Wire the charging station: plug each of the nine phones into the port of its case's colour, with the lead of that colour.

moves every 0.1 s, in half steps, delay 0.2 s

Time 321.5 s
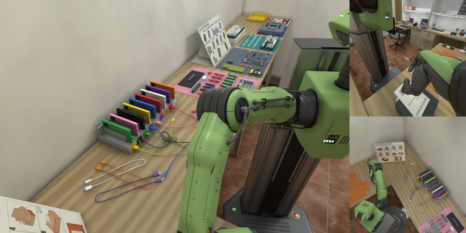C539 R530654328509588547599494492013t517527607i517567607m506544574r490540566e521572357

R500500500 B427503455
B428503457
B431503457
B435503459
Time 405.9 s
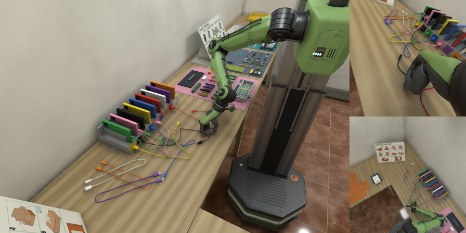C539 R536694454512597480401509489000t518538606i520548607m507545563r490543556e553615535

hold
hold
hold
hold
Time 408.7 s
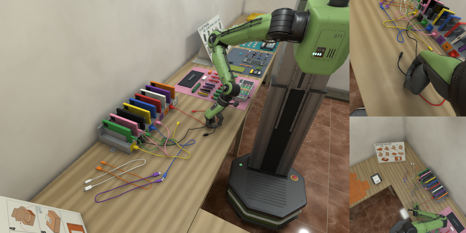C539 R545695468517598490402516491000t518538606i520548607m507545563r490543556e553608540

Rt500488502i498517501r500499507
Rt500489501i498514500r500499505
Rt500496500i499505500m499500506r500499503
hold
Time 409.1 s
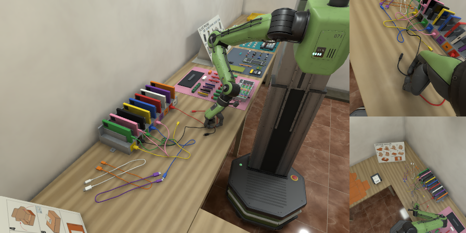C539 R545695468517598490402516491010t517529607i518564608m507544569r490541564e553608540

Rm500500504
Ri500499500
hold
hold
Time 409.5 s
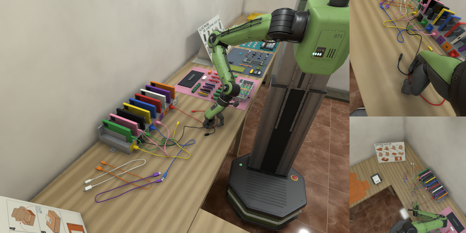C539 R545695468517598490402516491013t517527607i517567608m506543574r490540566e553608540

hold
R500496500502500502500
R500490500
R500478496505496506500
R497468494507494507500
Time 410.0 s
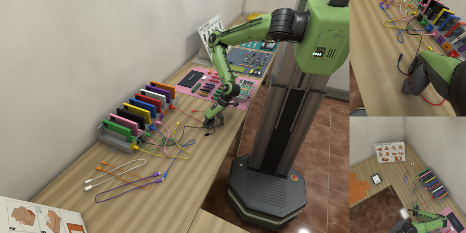C539 R545695468516598491402516491013t517527607i517567608m506543574r490540566e553607540

R497460488507492509500
R497456484507490509500
R494460482505492510500
R493468485503494508500
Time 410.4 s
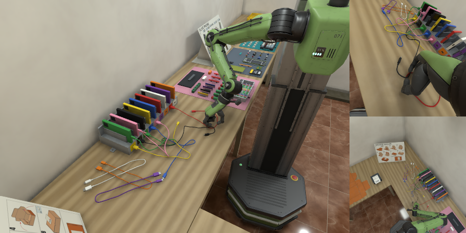C539 R544688467512599495401511487013t517527607i517567608m506543574r490540566e547604537

R495480490
R500492496500498502500
hold
R500500500
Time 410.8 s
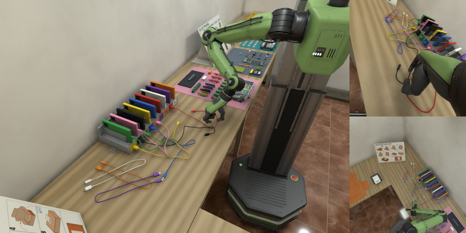C539 R543682464507600497402507484013t517527607i517567608m506543574r490540566e544601534

hold
hold
hold
R500494500e502496502
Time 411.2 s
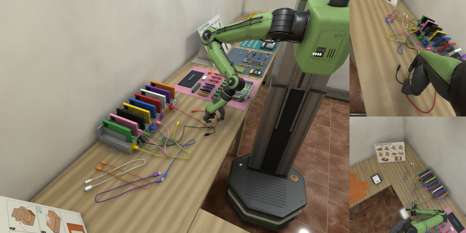C539 R543682464507600497402506483013t517527607i517567608m506543574r490540566e544602534

R500478500e502482502
R500462500e500462500
R500450500e494448497
R500446500e492444495
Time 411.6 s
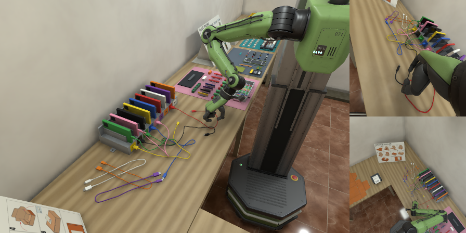C539 R543678464507600498402506483013t517527607i517567608m506543574r490540566e544597534

R500450500e498450498
R500462500e510468505
R500480498e510486505
hold
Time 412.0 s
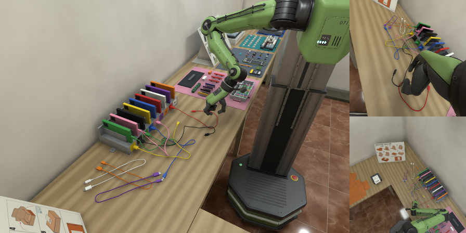C539 R543668464507600498402506483013t517527607i517567608m506543574r490540566e544587534

R500500500
hold
hold
hold
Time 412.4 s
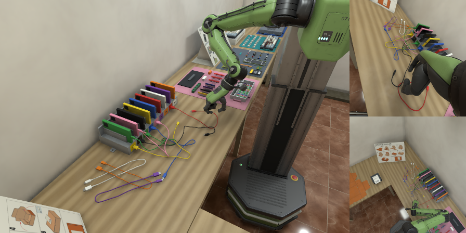C539 R543667464507600497402506483013t517527607i517567608m506543574r490540566e544587534

B500500508
B500500524
R500500498 B500500543
B500500557
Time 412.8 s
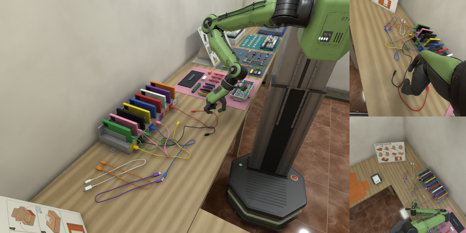C539 R543667462507600497402506481013t517527607i517567608m506543574r490540566e543587532

R502500496 B500500563
B500500562
B500500554
B500500539
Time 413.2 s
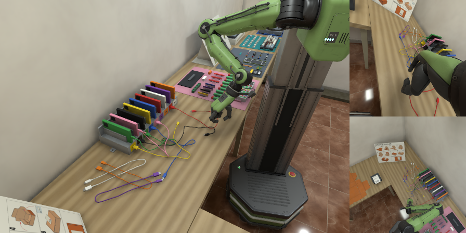C539 R549668443507600499407506465013t517527607i517567608m506543574r490540566e537587513

B500500519
R500500502 B506500504
R499500504 B518500497
B534500495
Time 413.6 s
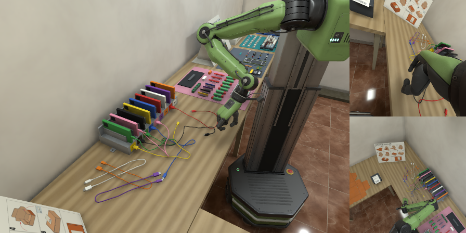C539 R552667436507600499410506458013t517527607i517567608m506543574r490540566e535587504

B547500495
R500502490 B557500495
B561500495
B561500494
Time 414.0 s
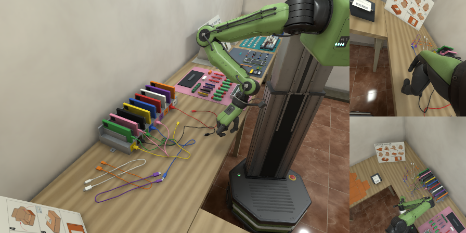C539 R550667420507600499409506459013t517527607i517567608m506543574r490540566e533587488

B556499494
B547500495
B533500498
B518500500
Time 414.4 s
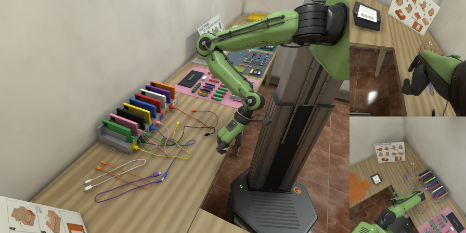C539 R547668398507600500408507460013t517527607i517567608m506543574r490540566e531587467

hold
hold
hold
hold
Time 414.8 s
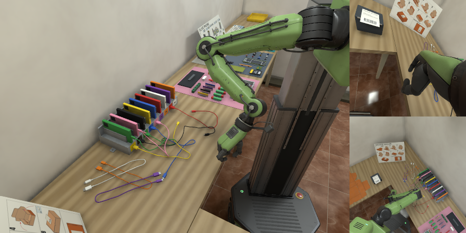C539 R546667394507600499408506461013t517527607i517567608m506543574r490540566e531587462

hold
hold
hold
R502500502500498500500
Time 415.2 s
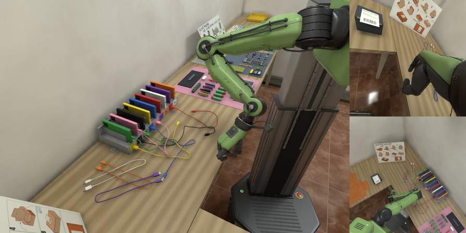C539 R546668394507600499408507460013t517527607i517567608m506543574r490540566e531587462

R499500504506492503500
R499498508513482508500
R500498514521472511500
R501498520526464514500
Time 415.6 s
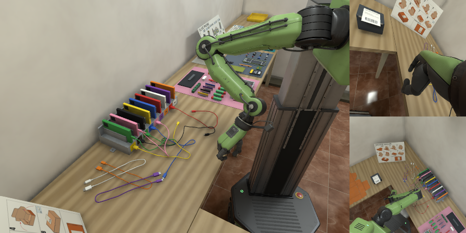C539 R546667395504600506412506453013t517527607i517567608m506543574r490540566e531587462

R500498524530460515500
R498500524532456513500
R498500524532456513500
R500502526535456511500
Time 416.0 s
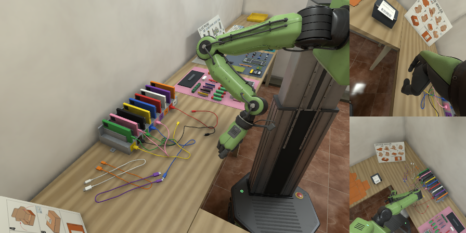C539 R545667400491597524426510434013t517527607i517567608m506543574r490540566e531587463

R500502526535454511500
R500502526533454509500
R500502528533456509500
R500504528535456508500
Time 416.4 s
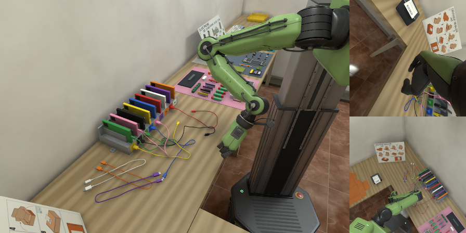C539 R544667406473588540449523417013t517527607i517567608m506543574r490540566e533588465

R500504528535454508500
R500504528534454505500
R500506528534454505500
R500506528534456503500
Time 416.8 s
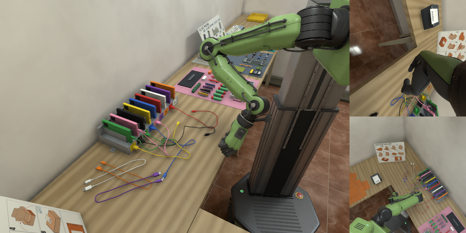C539 R543667412455575549475542413013t517527607i517567608m506543574r490540566e535590467

R500506528536456504500
R500506528536454504500
R502508529536454502500
R501508531535456499500
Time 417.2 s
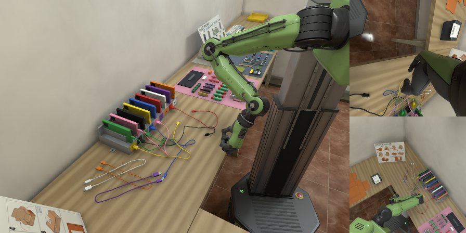C539 R542668418437561548501563422013t517527607i517567608m506543574r490540566e539592471

R499510530535456499500
R500510528536456500500
R500510528537456498500
R502510529537456498500
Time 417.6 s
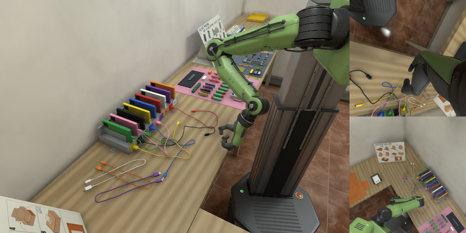C539 R542669424423550540523580444013t517527607i517567608m506543574r490540566e544594475

R501510531537456496500
R500510528537456496500
R500512528537458494500
R500512528537458494500
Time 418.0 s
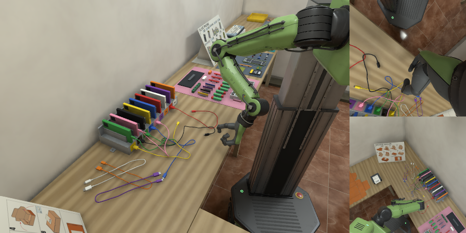C539 R541671429414543526538590477013t517527607i517567608m506543574r490540566e549596479

R500512528538458492500
R499512530538458492500
R499512530538458490500
R500514528538458490500
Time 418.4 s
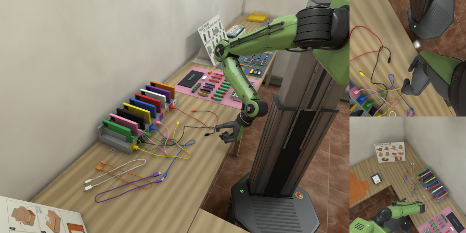C539 R541674434410543510544589513013t517527607i517567608m506543574r490540566e553598482

R500514526538460488500
R500514526538460488500
R500514528537460485500
R500514528537460485500
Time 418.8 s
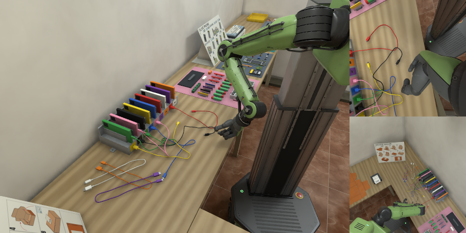C539 R541677440413549497542577549013t517527607i517567608m506543574r490540566e557599485

R500514528537460483500
R498514526537460483500
R498514526537460482500
R500514526537462482500
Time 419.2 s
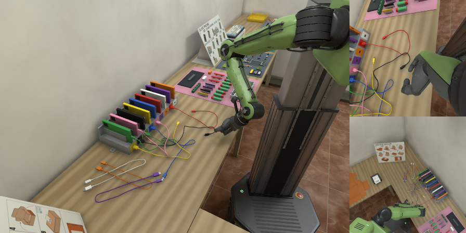C539 R541680445422561487531555577013t517527607i517567608m506543574r490540566e560599487

R500514528538462480500
R498514526536462479500
R498514526536462477500
R498516526534462477500
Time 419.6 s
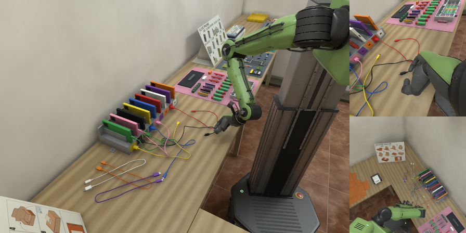C539 R541684451437577486510526596013t517527607i517567608m506543574r490540566e562599488

R498516524532466479500
R499514520527470480500
R500512516521476483500
R500508512514482488500
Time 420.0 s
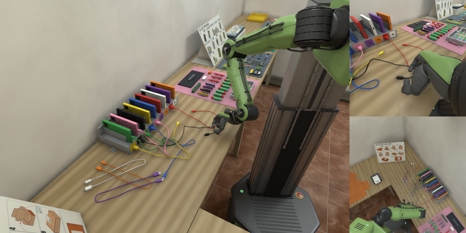C539 R541688456453588491489505599013t517527607i517567608m506543574r490540566e562599488

R499504506507490493500
hold
hold
hold
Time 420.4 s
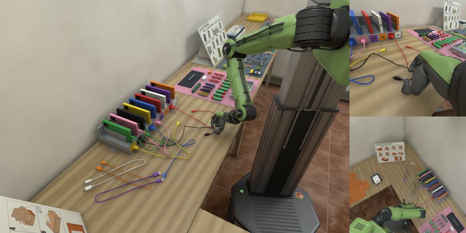C539 R541689457457590492483501599013t517527607i517567608m506543574r490540566e562598489

hold
R488510496500496498500
R479520493503490496500
R471526491503488496500
R471524491501488496500
R477522492500492498500
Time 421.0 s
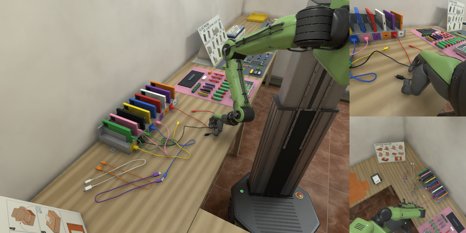C539 R538692456459591491478500598013t517527607i517567608m506543574r490540566e561600487

R484520496500496498500
R492516497
R498510500
R500508500
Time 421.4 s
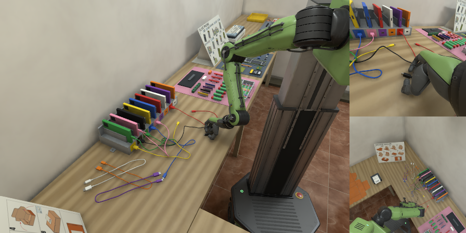C539 R534696455461592489474500597013t517527607i517567608m506543574r490540566e561602485

R500508500500502500500
R500508500
hold
hold
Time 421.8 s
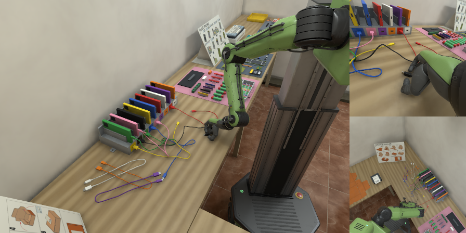C539 R534697455461592490475500597013t519527606i518566607m506543574r490540566e561603485

Rt498504501i500497501
R498504500i500496501
hold
R496504501t498503500i500496501
Ri500496501
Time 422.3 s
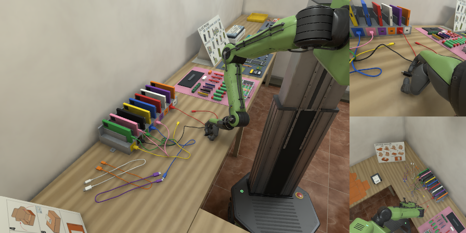C539 R535697455461592490475500597009t519530606i518563607m506543574r490540566e561603485

R496502499t499503500i501496500
Rt499503500i500496500
Rt499503500i500496500
Rt499503501i500496501
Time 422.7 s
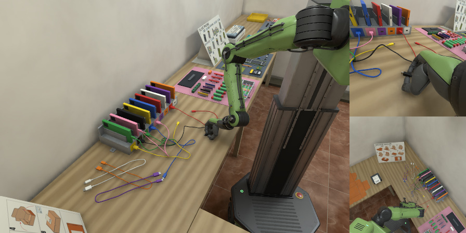C539 R534697455461592490475500597004t518533606i518559607m506543574r490540566e561603485

Rt499503501i500496501
Rt500503500i501496500
R496502501t500503500i501495500
R496500501t500507496i501493496m500500499r500500499
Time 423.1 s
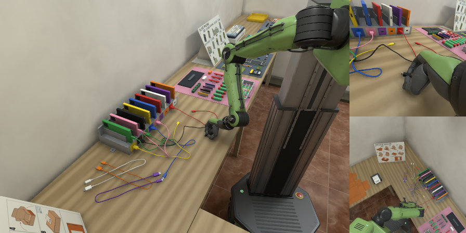C539 R534697455461592490475500597000t518535606i519555608m507543574r490540566e561602485

R498498500t502515491i503486490m500500497r500500497
R498494500500500500500t503522484i505480483
R496490499500498502500t502518488i504483487m500500497r500500497
R488482498499496504500t501514491i503487490m500500497r500500497
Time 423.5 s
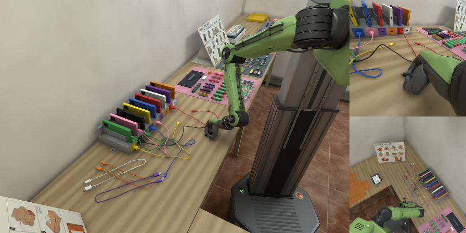C539 R534697455461591489475500597000t518536606i519554608m507544572r490540563e561602485

R479474495499496508500t501509494i502491494m500500497
R473468492499496508500m500500497r500500497
R475468492497494508500m500500497
R484478496497496506500m500500497r500501497
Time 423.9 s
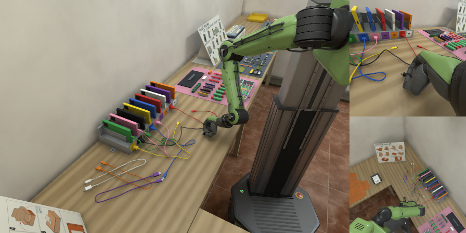C539 R530692454457590488472500596000t518536606i520554608m507544568r490540560e556598485

hold
Rm500500497r500501498
R500500500
hold
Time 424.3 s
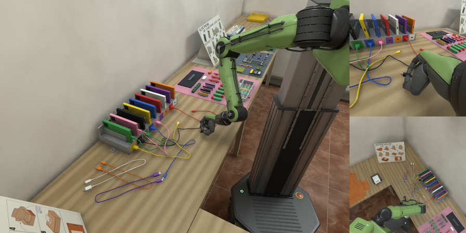C539 R528689454456589486470500596000t518536606i520554608m507544565r490541557e554595484

R500490500m500501499r500501499e500492500
R500476500e500476500
R500466500e502466500
R500468500e502470498
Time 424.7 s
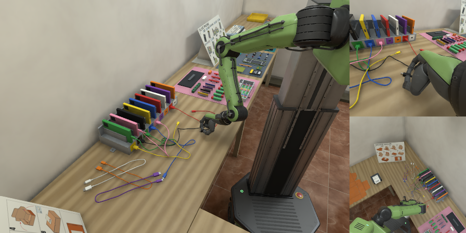C539 R528686454456588486470500595000t518536606i520554608m507545563r490542556e553593484

Re502484498
hold
hold
hold
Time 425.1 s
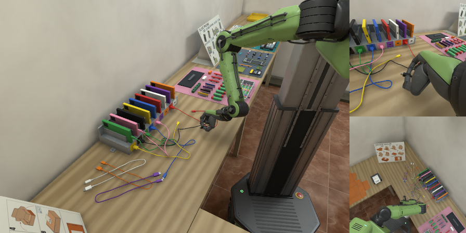C539 R528683454456589486470500596000t518536606i520554608m507545563r490543556e554589484

hold
B501500497
B506500488
B513500474
B520499459
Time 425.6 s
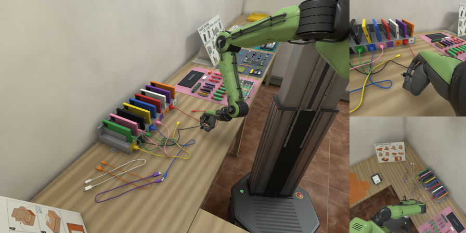C539 R528683454455588486471500596000t518536606i520554608m507545563r490543556e554589485

R500498498 B526499447
B532498437
R500500500 B536498430
B538497423
